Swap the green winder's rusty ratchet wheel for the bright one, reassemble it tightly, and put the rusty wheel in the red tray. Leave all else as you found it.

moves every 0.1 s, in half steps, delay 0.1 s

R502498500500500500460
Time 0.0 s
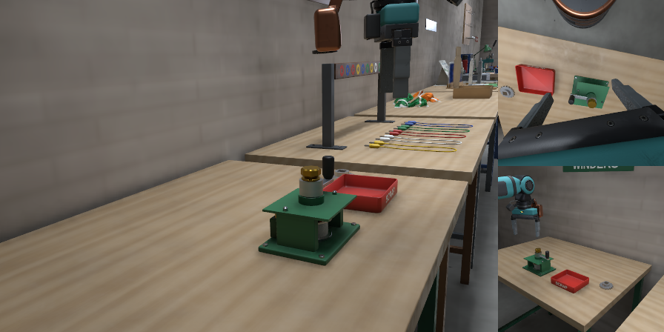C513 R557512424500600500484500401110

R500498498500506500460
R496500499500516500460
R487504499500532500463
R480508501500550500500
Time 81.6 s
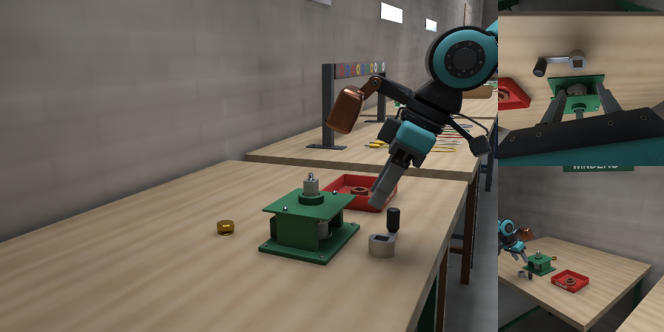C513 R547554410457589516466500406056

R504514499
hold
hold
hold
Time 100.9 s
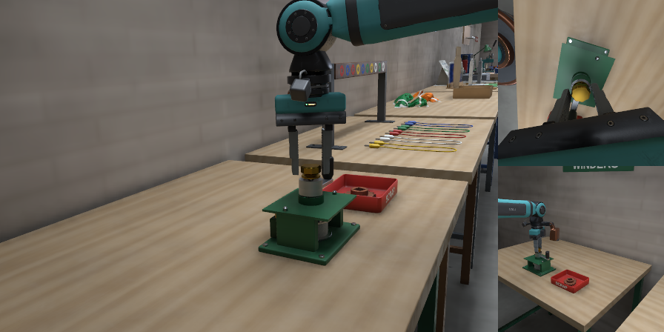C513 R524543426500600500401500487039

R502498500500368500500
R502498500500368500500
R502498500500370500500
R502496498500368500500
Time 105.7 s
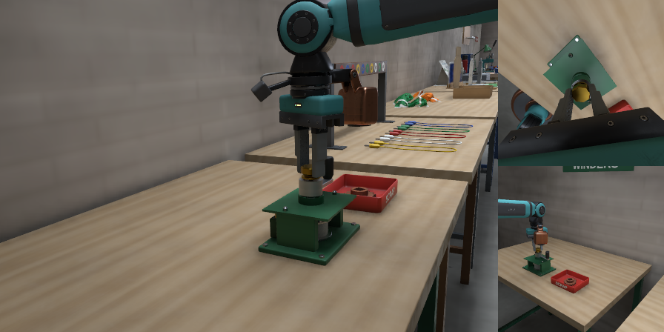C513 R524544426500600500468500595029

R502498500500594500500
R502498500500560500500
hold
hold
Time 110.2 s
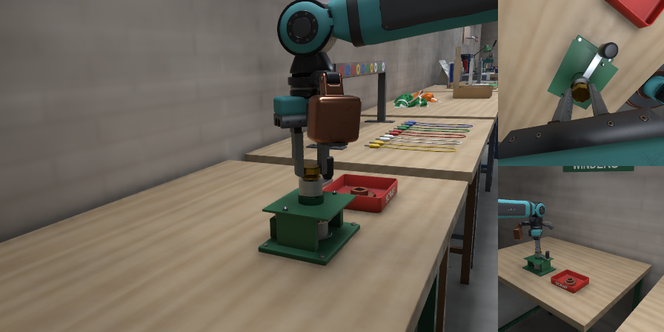C513 R524544426500600500600500500029

R502498498500632500500
R502498498500632500500
R502498500500632500500
R502498500500632500500
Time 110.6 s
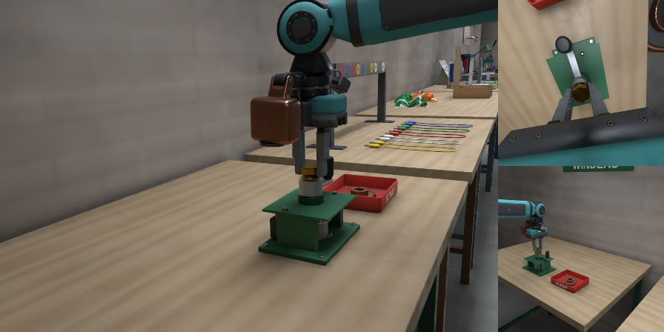C513 R524544426500600500567500426029

R502498500500632500500
R502498500500632500500
R502498498500632500500
R502498498500632500500
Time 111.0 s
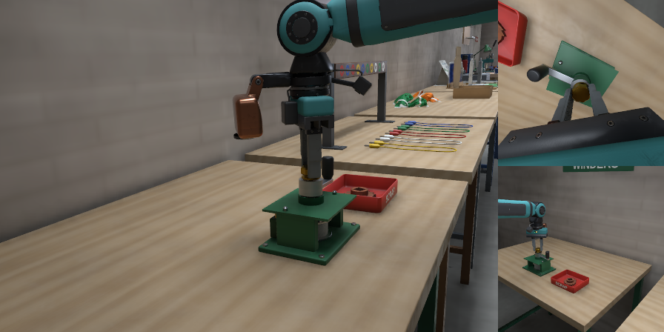C513 R524544426500600500490500401029

R502498500500632500500
R502498500500630500500
R502498500500630500500
R502498500500632500500
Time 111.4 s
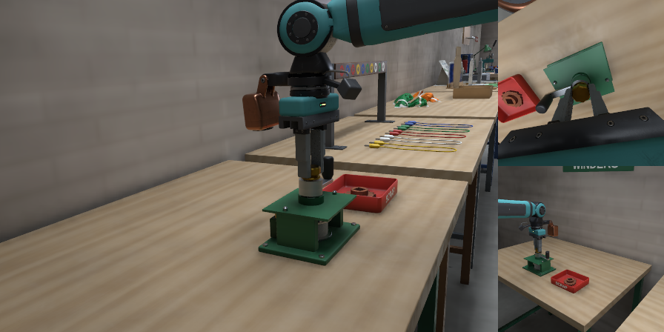C513 R524544426500600500420500441029

R502498500500632500500
R502498500500632500500
R502498500500632500500
R502498500500632500500
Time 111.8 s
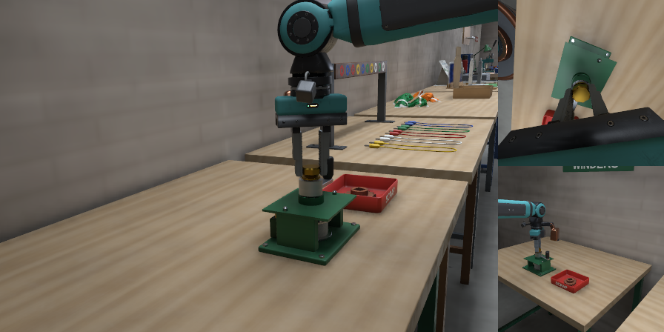C513 R524544426500600500402500520029

R502498500500632500500
R502498500500630500500
R502498500500630500500
R502498500500628500500
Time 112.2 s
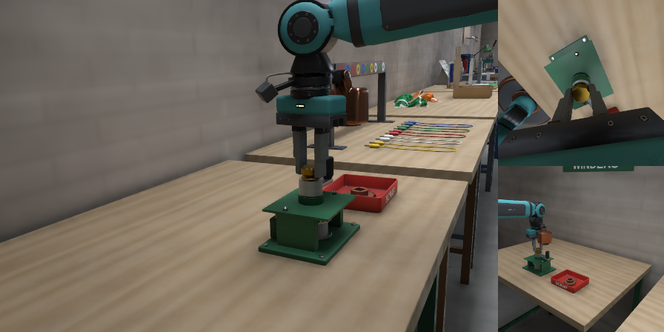C513 R524544426499600500449500586029

R502498500500616500500
R502498500500596500500
R502498500500560500500
hold
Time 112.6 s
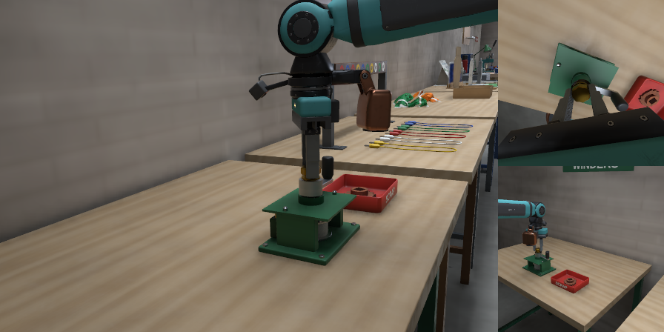C513 R524544426500600500509500600029

hold
hold
R502498500500478500510
R502498500500452500500
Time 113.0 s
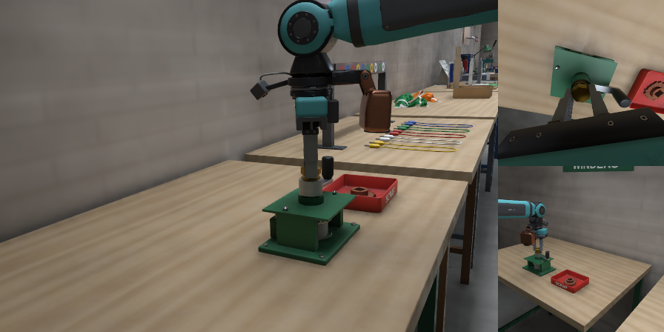C513 R524544426500600500508500600031

R502498500500420500500
R502498498500396500500
R502498498500382500500
R502496498500378500500
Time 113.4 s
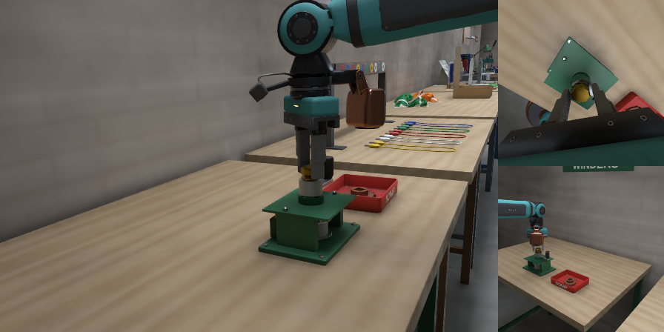C513 R524544426500600500451500587039

R502496500500378500500
R504496499500378500500
R504498499500378502500
R502498498500378502500
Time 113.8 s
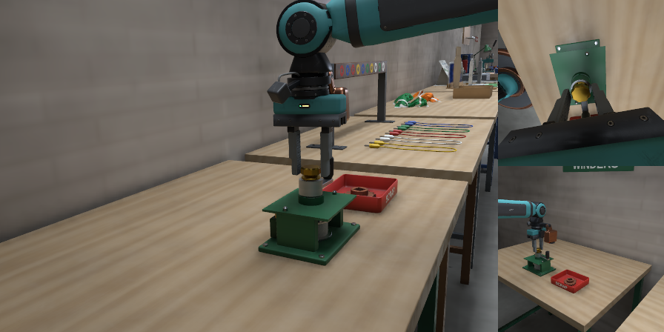C513 R524544426500600499404501528039

R502498498500378502500
R502498498500378500500
R502498500500380500500
R502498500500380500500
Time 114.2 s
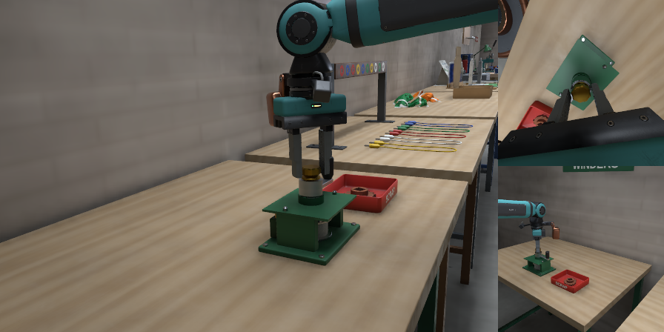C513 R524544426501600499412500453039

R502498500500378502500
R502496498500378502500
R502496498500378502500
R502496498500378500500
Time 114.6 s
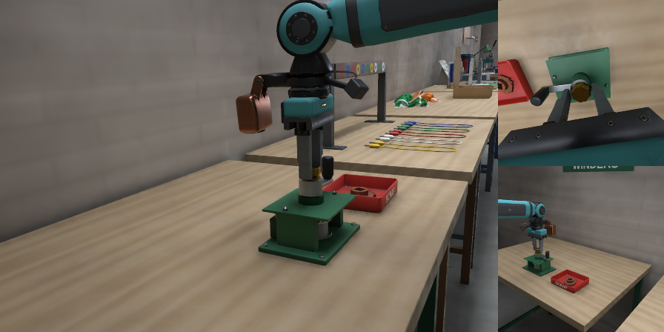C513 R524544426500600500470500405039

R502498500500378500500
R502498500500378500500
R502498500500378500500
R502498500500378500500
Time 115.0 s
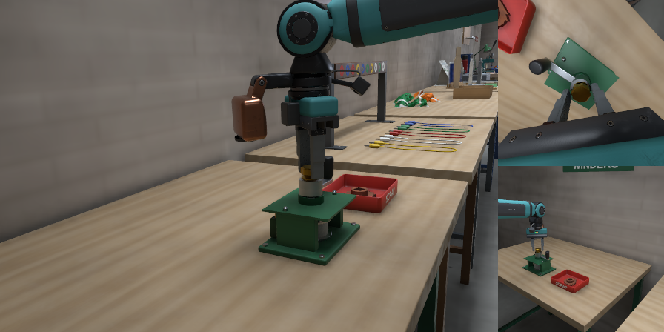C513 R524544426500600501545501411039

R502498500500378498500
R502498500500382498500
R502498498498394500500
R502498498498412500500
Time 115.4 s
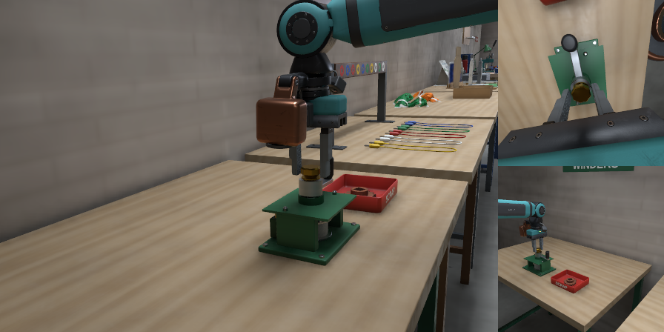C513 R524544426500600501594500465039

R502496500500444500500
hold
hold
hold
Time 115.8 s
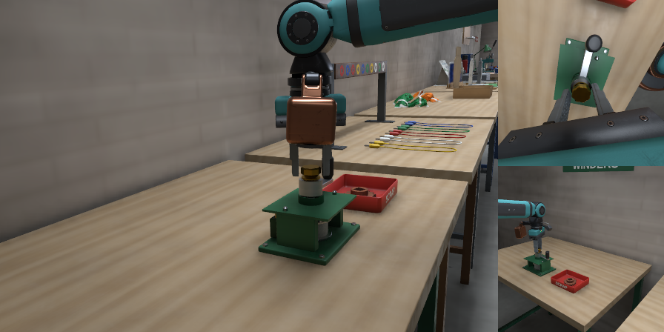C513 R524544426500600500599500489039

R502498498500524500460
R502498498500548500500
R502498498500582500500
R502498500500604500500
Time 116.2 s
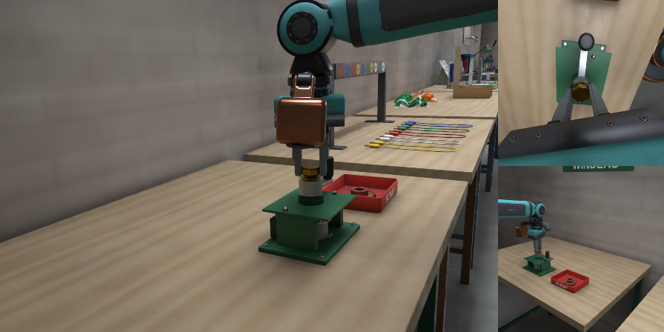C513 R524544426500600500593500464029

R502498500500618500500
R502498500500622500500
R502498500500622500500
R502498500500622500500
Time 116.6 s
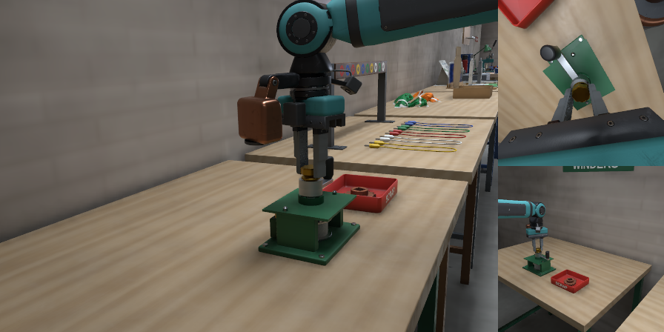C513 R524544426500600500543500410029

R502498500500622500500
R502498500500622500500
R502498500500622500500
R502498500500622500500
